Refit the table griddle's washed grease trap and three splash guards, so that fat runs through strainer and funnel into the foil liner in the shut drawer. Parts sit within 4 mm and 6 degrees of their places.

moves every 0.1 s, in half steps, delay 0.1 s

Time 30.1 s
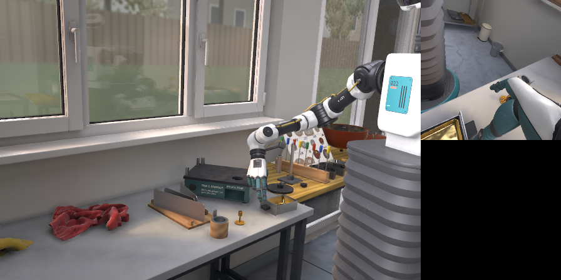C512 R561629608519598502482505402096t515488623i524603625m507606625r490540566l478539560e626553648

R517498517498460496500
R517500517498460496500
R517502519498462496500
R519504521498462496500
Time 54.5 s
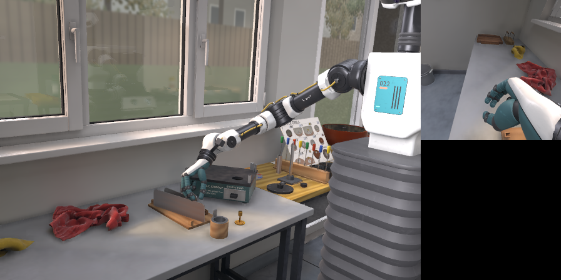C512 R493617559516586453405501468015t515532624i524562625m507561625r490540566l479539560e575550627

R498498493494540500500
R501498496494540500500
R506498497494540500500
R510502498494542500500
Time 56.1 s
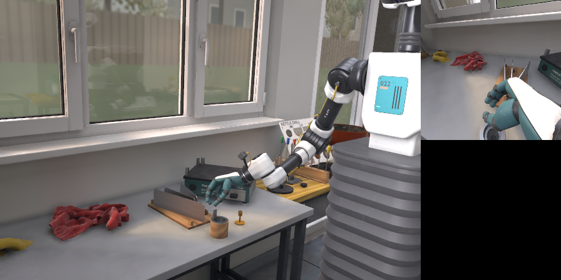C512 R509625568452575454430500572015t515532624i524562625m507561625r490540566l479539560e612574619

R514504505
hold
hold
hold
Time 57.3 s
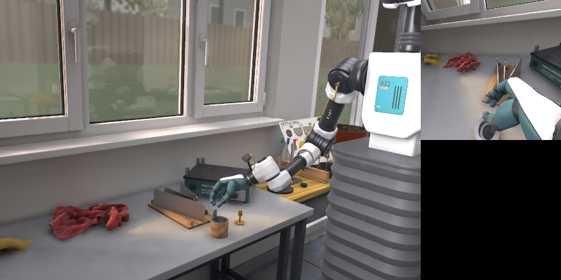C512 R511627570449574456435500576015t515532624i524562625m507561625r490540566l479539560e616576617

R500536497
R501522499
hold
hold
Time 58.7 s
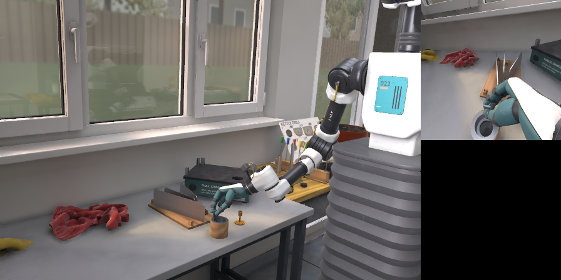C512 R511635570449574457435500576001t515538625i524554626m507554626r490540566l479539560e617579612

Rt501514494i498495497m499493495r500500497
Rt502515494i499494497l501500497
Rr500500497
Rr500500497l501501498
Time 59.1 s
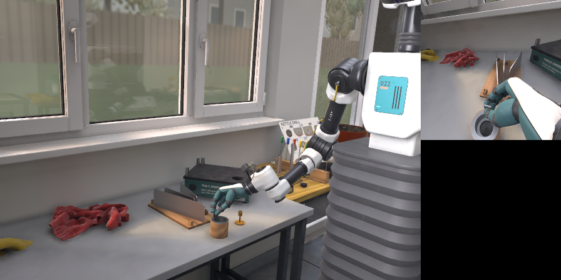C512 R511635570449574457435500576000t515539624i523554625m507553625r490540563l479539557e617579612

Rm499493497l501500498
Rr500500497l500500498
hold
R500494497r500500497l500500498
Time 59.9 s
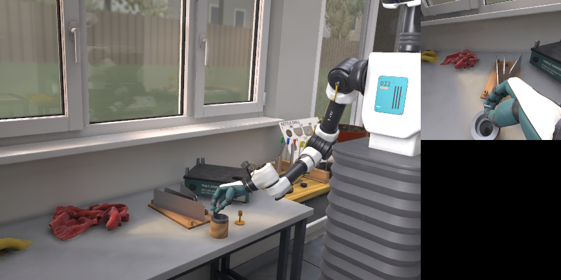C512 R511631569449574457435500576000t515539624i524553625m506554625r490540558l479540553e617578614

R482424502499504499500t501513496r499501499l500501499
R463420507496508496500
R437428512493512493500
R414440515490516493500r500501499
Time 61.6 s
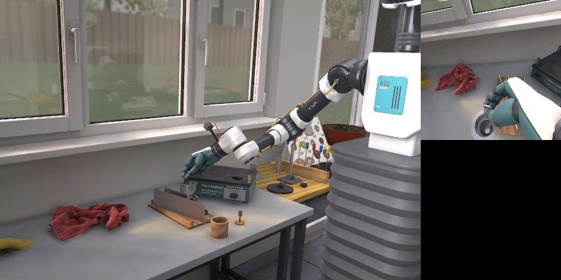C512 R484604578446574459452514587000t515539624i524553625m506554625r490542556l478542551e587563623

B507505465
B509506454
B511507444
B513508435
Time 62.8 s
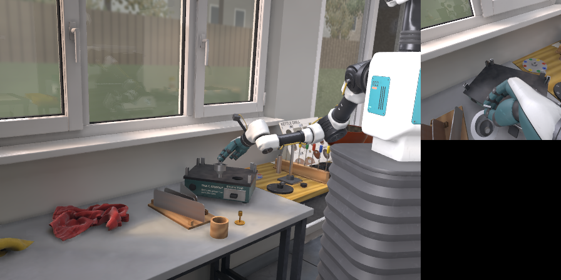C512 R520604641433574492504514599000t515539624i524553625m506554625r490542556l478542551e629563627

B512507440
B510506449
B508505459
B505504471
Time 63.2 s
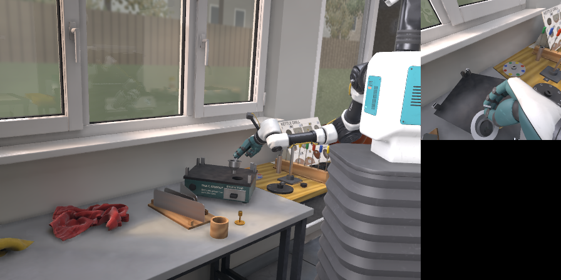C512 R539604657432574504522514597000t515539624i524553625m506554625r490542556l478542551e646563623

B503502485
hold
hold
hold
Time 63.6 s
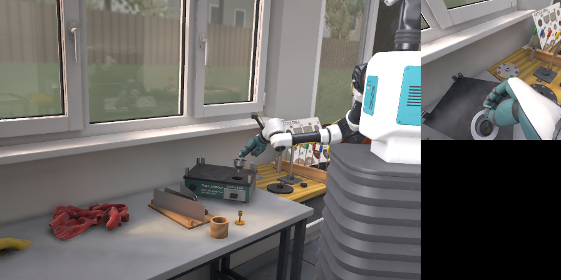C512 R542604659432573506524514596000t515539624i524553625m506554625r490542556l478542551e648563622

hold
hold
R499512507499502501500
R499526518497502500500
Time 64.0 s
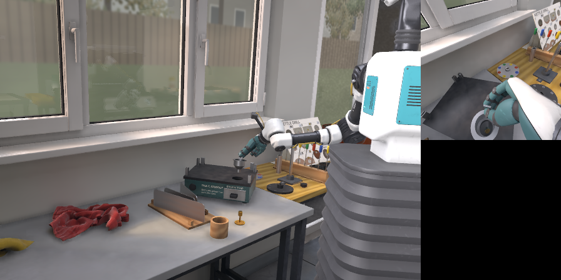C512 R542604659432573506524514596000t515539624i524553625m506554625r490542556l478542551e648563622

R499532521497504500500
R500528517497504500500
R500516508497502500500
R500504503
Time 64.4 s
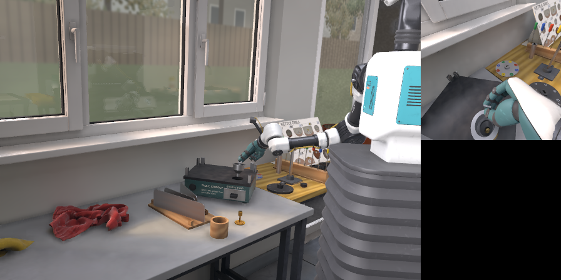C512 R542611664432573506527517595000t515539624i524553625m506554625r490542556l478542551e646566620

hold
hold
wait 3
R500494497
hold
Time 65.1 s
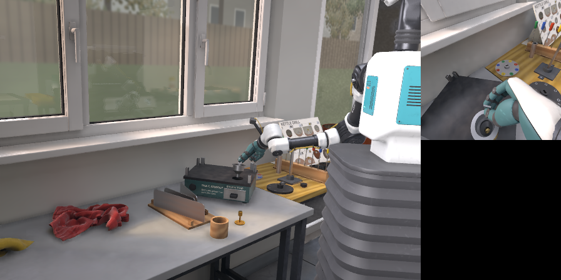C512 R542611664432573506526517595000t515539624i524553625m506554625r490542556l478542551e646566620

hold
hold
R500518500497498500500
R499536499
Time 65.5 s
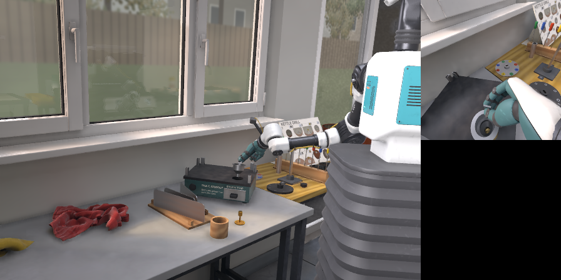C512 R542611664432573506526517595000t515539624i524553625m506554625r490542556l478542551e646566620

R498542496497498500500
R497534494
R499522499
R501512501
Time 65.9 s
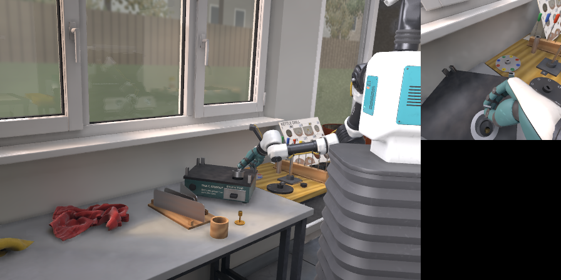C512 R541619664432574503525519595000t515539624i524553625m506554625r490542556l478542551e645570616

R502508504
R502508504t501514495
R498508496507500498500
R498508487517500497500
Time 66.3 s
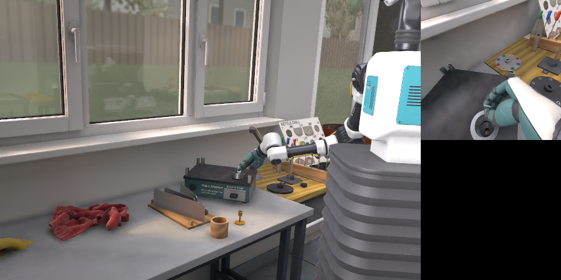C512 R542622664432574505525517595000t515539624i524554625m506553625r490542556l478542551e644572613

R497512483521502495500
R497512486521500495500
R495510490515500495500
R497504494508500497500
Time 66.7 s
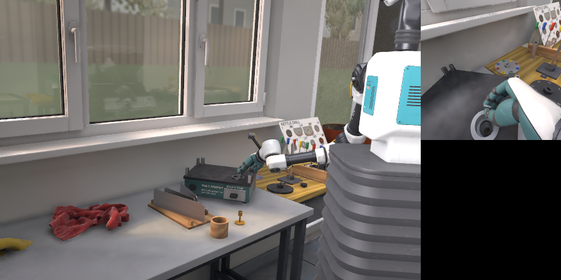C512 R541625662435575514526504597000t515539624i524554625m506553625r490542556l478542551e642577607

R498500496
hold
hold
Rt500507498i499497499m500496498
Rt499500500i500500501m500499500
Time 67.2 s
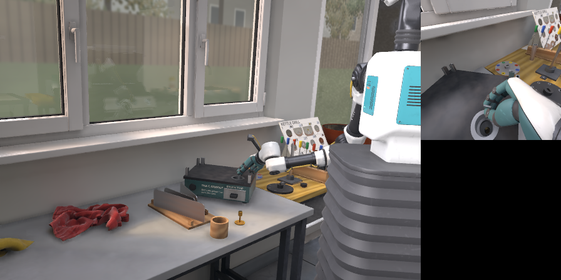C512 R541625662435575516526502597000t515539624i524554625m506553625r490542556l478542551e641578605

Rt500498500i500502500m500502500
Rt500496500i500504500m500504500
Rt500490499i501514500m500512499r500499502l500499501
Rt500487500i500513500m500513500r500497503l500499504
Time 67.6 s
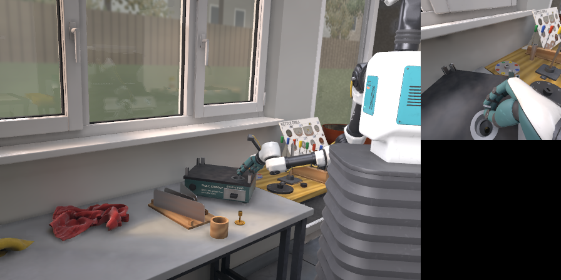C512 R541625662436575516526502597004t515537624i524555625m506555626r490542556l478542551e641578605

R499496499t500491500i500509500r500498506l500499503
Rr500499504l501499505
Rm500501500r500500503l501499504
Rr500500502l501499504
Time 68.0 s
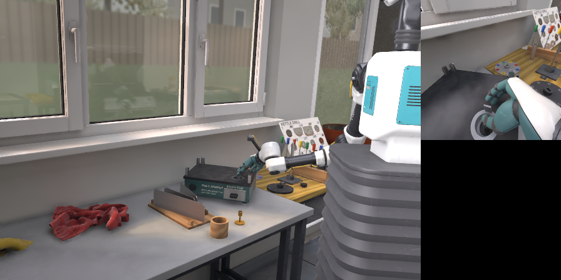C512 R541625662436575516526502597027t515526624i524567625m506568625r490540561l478540555e641578605

Rr500500502
Rr500500502
Rr500500502l500500501
Rr500500502
R500486497
R500468497
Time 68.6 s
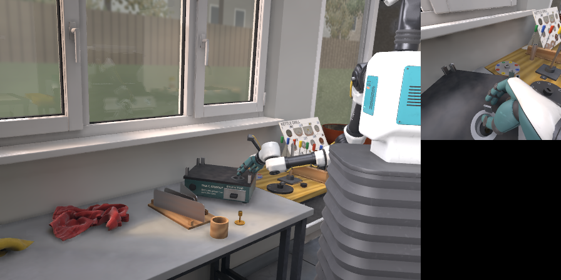C512 R541625662436575516526502597027t515525624i524567625m506568625r490540565l479539560e641578605

R498452490501494499500
R497448477500484494500
R498452465500474492500
R496460455498468490500
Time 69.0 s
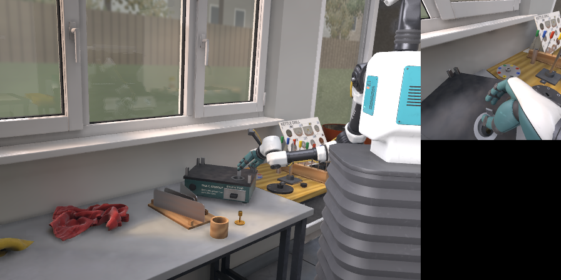C512 R541617659436576511519501598027t515525624i524567625m506568625r490540566l479539560e646574611

R494472448500464489500
R493482446501462487500
R494492448501460487500
R493500446501460487500
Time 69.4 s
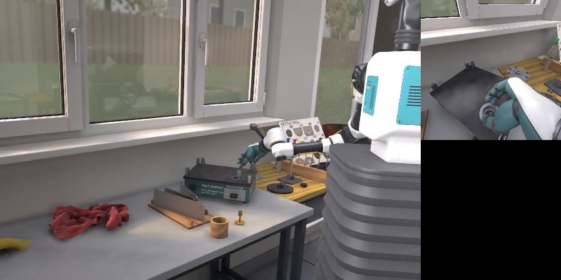C512 R540612649442581496493501600027t515525624i524567625m506568625r490540566l479539560e650569615

R493506446503462489500
R493508446503462489500
R493512446503462489500
R493514446504462490500
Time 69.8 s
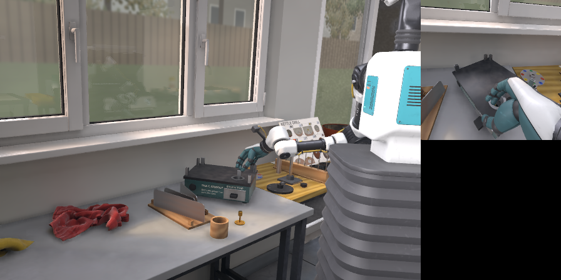C512 R539614639451586484470501595027t515525624i524567625m506568625r490540566l479539560e651569614

R493516446505462491500
R494518445507462490500
R493520444507462490500
R491522445507462490500
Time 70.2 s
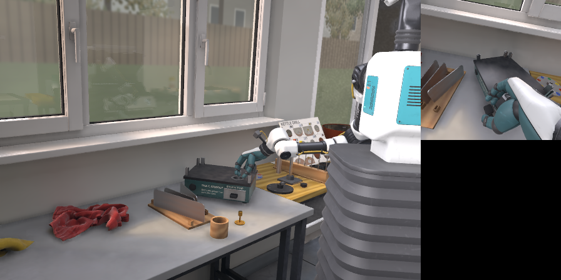C512 R539617627463589475445500584027t515525624i524567625m506568625r490540566l479539560e651573610

R493522446508460491500
R494520445508460491500
R494520445510462493500
R493520444510462493500
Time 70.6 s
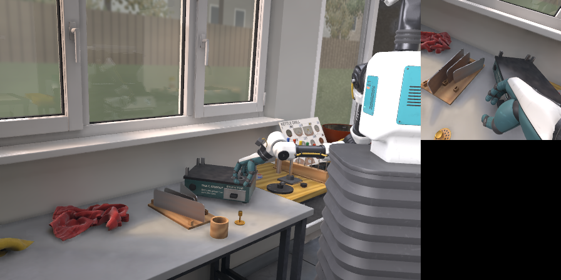C512 R538623616476593472424501565027t515525624i524567625m506568625r490540566l479539560e649578604

R494522445510462493500
R494522445511460494500
R494522442511460497500
R494522442511462497500
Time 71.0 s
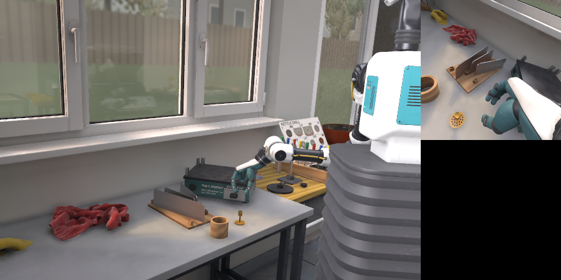C512 R537628605488596474409501542027t515525624i524567625m506568625r490540566l479539560e645583595

R494520445511464497500
R496520446511464497500
R497518453510468498500
R498514465507476498500
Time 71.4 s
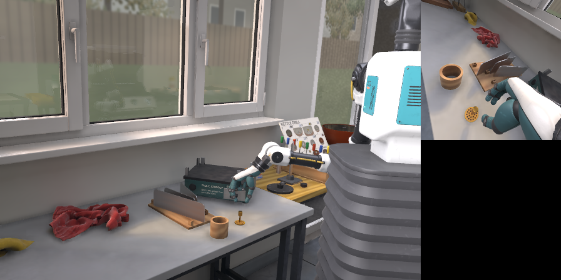C512 R536633593498598481401500514027t515525624i524567625m506568625r490540566l479539560e640587584

R498506479503486500500
hold
R500498497
hold
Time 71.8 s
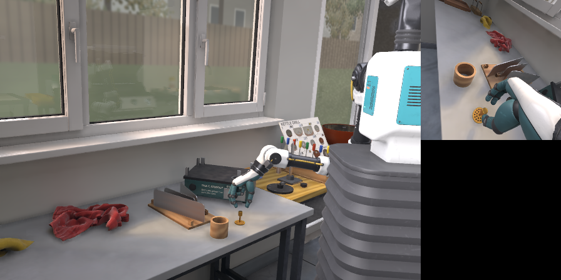C512 R536635589499598483400500505027t515525624i524567625m506568625r490540566l479539560e639588582

hold
hold
R499514499
R499532499501500501500
R499538499
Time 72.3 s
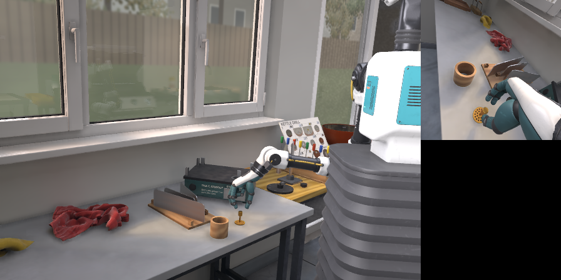C512 R536638589499598483400500505027t515525624i524567625m506568625r490540566l479539560e639588581

R499532499
R499518499
hold
hold
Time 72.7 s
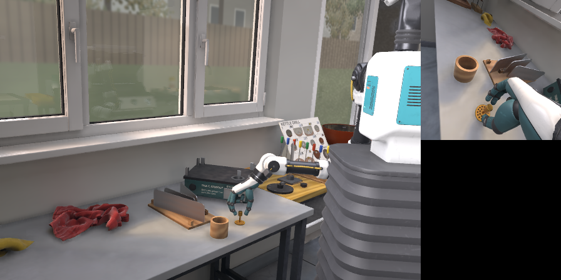C512 R536643589499599483400500505027t515525624i524567625m506568625r490540566l479539560e638588580

hold
Rt500505500i500495500m500495500
hold
Rt500505500i500495500m500495500
Rt500504500i500495500m500495500
Rt500504500i500495500m500495500
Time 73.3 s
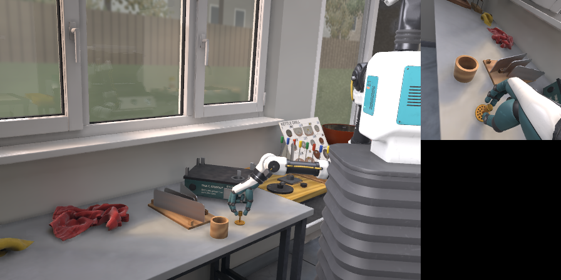C512 R536643589499599483400499505018t515530624i524563625m506563625r490540566l479539560e638588580

Rt500504500i500495500m500495500
Rt500504500i500494500m500494500
Rt500499500i500494500m500499500
Rt500502499i499499499m500498499
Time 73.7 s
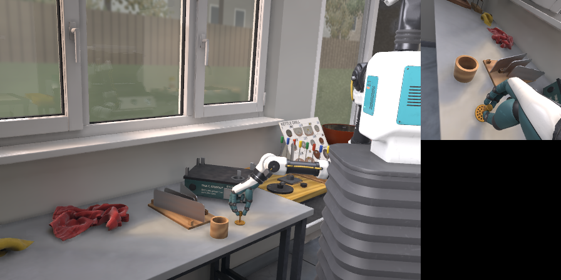C512 R536643589499599483400499505010t515533625i524557626m506558626r490540566l479539560e638588580

Rt501509498i499498499m500497498r500501499l500500499
Rt502515496i499497498m500494497r500500497l501500497
Rt501512497m500495498
Ri499495498r500500497
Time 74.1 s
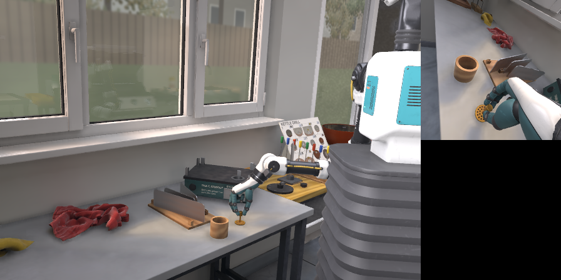C512 R536643589499599483400499505008t515534625i524557626m507558626r490540565l479539559e638588580

Rr500500497l501500498
Rl500500498
Rr500500497l500500498
Rr500500497l500500498
R499490499
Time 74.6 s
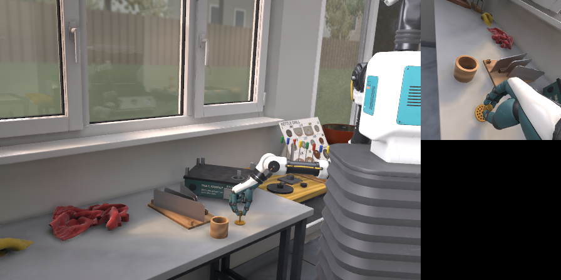C512 R536643589499599483400499505008t515534625i524556625m507558626r490540560l479539555e638588580

R499474499r500501498l500501498
R500460506501498499500
R499452518500496497500
R497446538500494497500r500501499l500501499
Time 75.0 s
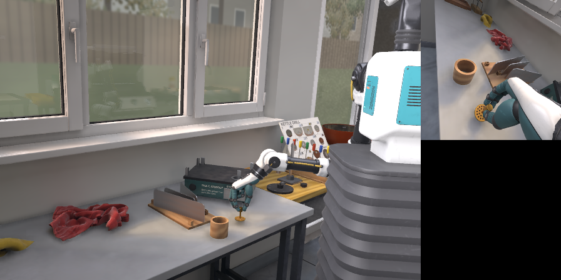C512 R536638590499599483400500504008t515534625i524556625m507558626r490541558l479540553e639588581

R495440561500492494500
R495438578501490493500
R495440586500490494500r499501499l500501499
R495448589500488494500
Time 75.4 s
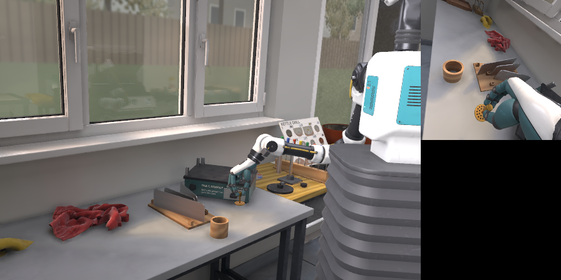C512 R536626604504599484400504498008t515534624i524556625m507558626r490541557l478541552e637582598

R495454592501488493500
R497460596501488493500
R498462598501488493500
R498466600501486493500
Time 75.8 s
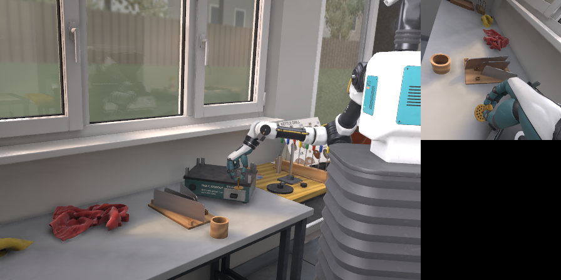C512 R535617627511598485401509488008t515534624i524556625m507558626r490542556l478542551e632565622

R500470599501486493500m499494497r500501499
R503472596501488493500t500512496m499493497
R502474590501488493500t501514495i498495498
R502478576503488494500i498494498m500492497
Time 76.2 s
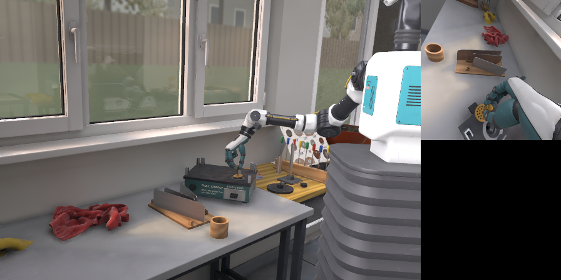C512 R535611647517598486403514479007t515535624i524556625m506558626r490543556l478542551e623557628

R501484554501492496500
R502490530503496497500m500492496
R503494511501498499500t500509497i499495498m499494497
hold
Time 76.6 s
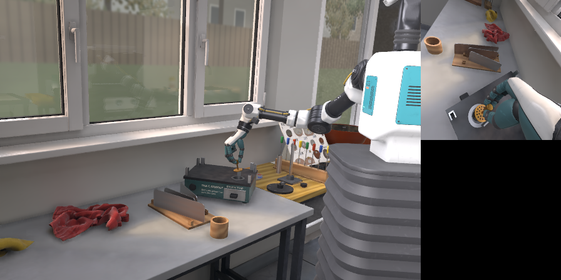C512 R536610656520597488405516475007t515535624i524556625m506558626r490543556l478542551e617555628

hold
Ri499496499
hold
hold
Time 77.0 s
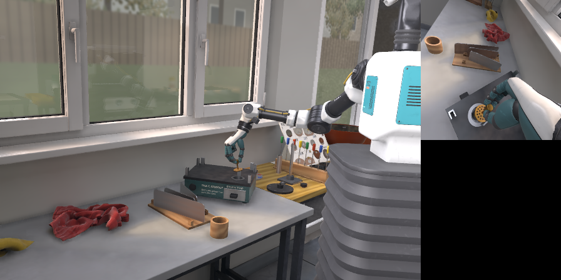C512 R536610656520597488405517475008t515534624i524556625m506558625r490543556l478542551e617555628

hold
R503496497
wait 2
R501496499
R501498499
R504510496502500504500
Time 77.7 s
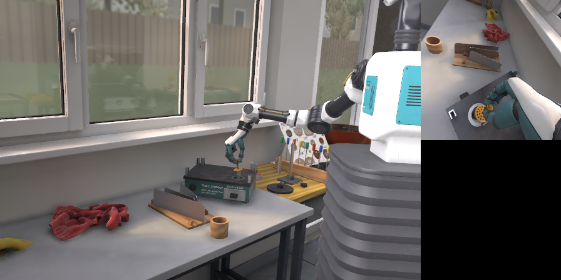C512 R536610656520597488405517475008t515534624i524556626m506558625r490543556l478542551e617555628

R506524494503500508500
R508532497
R507532498
R503524497t499509497
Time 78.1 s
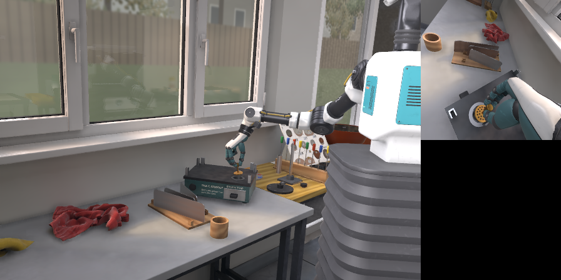C512 R537614655517598489404513475008t515534624i524556626m506558625r490543556l478542551e620556628

R496514496
R494508494
R496506496501500501500
R504508498500500508500
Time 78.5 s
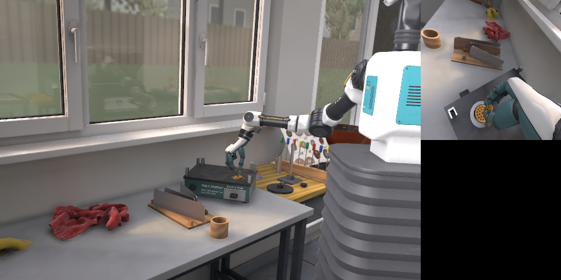C512 R536619655516598489404513475008t514534624i524556625m506558625r490543556l478542551e617558626

R513512501496500516500
R518514504494500521500
R517512502494500521500
R511510500496500516500
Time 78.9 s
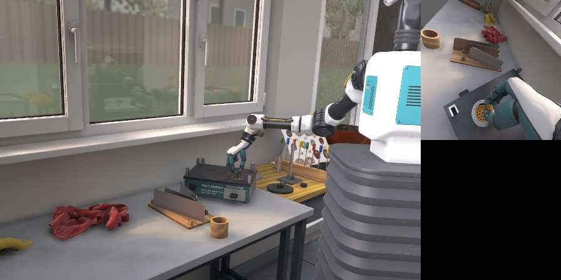C512 R537622656507599487403504475008t514534624i524556625m506558625r490543556l478542551e622557628

R506504497
R503500497500500503500
hold
hold
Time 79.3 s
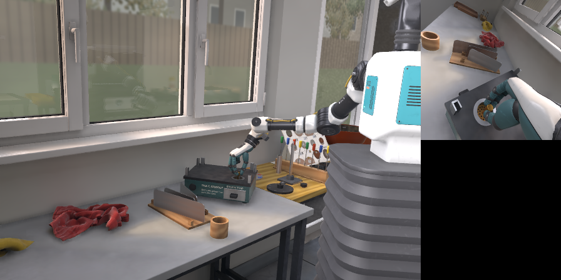C512 R539624656500599485403496475008t514534624i524556625m506558625r490543556l478542551e626556629

Rt500507498i500497499m500496498
Rt500502500i500499500m500499500
R500498497t500499500i500501500m500501500
Rt500497500i500503500m500503500
hold
R500496497
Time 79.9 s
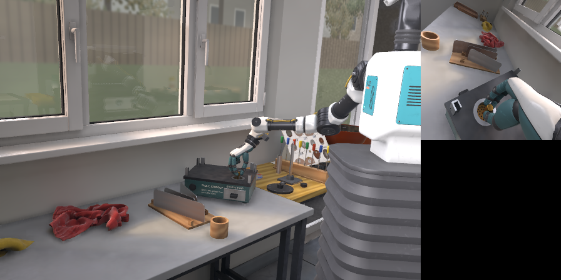C512 R538624656500599485403496475011t514532624i524557626m506559626r490543556l478542551e626556629

Rt501500500i500504500m500502500r500499502l500499501
Rr500499504l501498503
Rr500498507l501498506
Rl500499504
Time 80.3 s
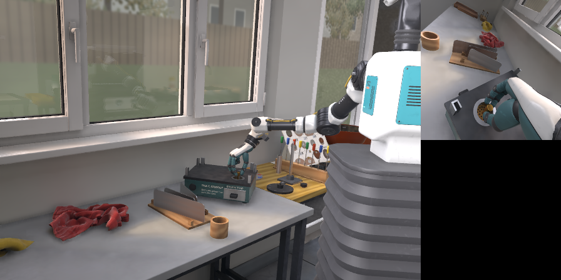C512 R538624656500599485403496475015t515531624i524561625m506562626r490542557l478541552e626556629

R501494499m501500500r500499503l500499502
R500480497r500500502l500500502
R500464494500498500500r500500502
R491454486503494500500r500500502
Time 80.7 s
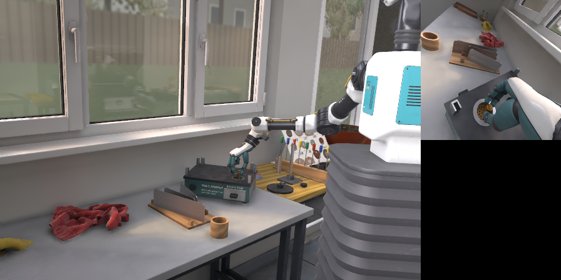C512 R538623656500599485403496475016t515531624i524562625m506562626r490540563l478539556e626556629

R481460474504486498500r500500502l501500502
R466484460508478497500r500500502
R458510454508474497500
R462524459507478498500
